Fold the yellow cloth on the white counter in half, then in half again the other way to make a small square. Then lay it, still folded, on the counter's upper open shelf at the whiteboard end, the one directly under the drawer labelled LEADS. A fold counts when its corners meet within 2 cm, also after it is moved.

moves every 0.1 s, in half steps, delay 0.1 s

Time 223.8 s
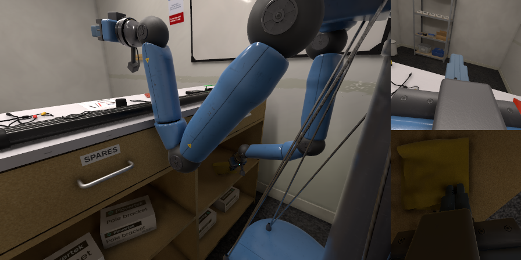C519 R551658501484581557596500527006e607576414 L419475403415488550551500586000e486560364

R500506498500500500509
R500506498
hold
hold
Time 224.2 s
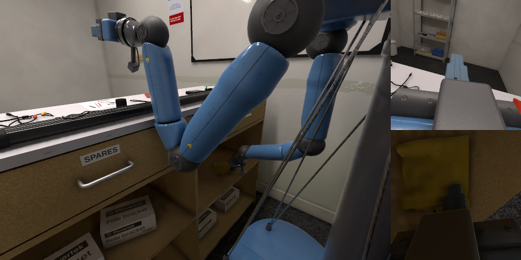C519 R551659501484580557596500527003e607576414 L419475403415488550551500586000e487560364

hold
hold
hold
R500500500500500500500
hold
hold
hold
R500500500
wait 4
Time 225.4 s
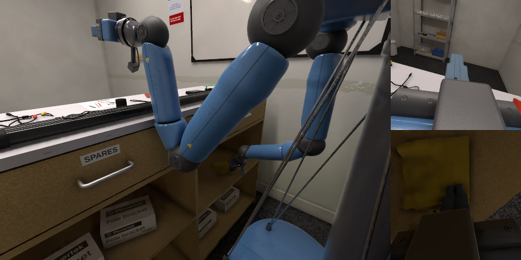C519 R550659501484580557596500527005e607576414 L419475403415488550551500586000e486560364

R500500500
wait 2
R502504500500500502512
R502506500497500506524
R496506498
R492506497498500502538
R489506495
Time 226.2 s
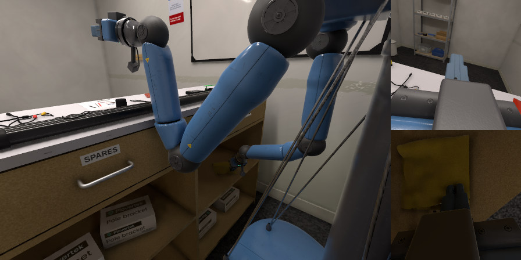C519 R550659501482580557596503527007e607576414 L419475403415488550551500586000e487560364

R489506495500500500535
R489506495500500498500
R489506495498500498520
R487506494
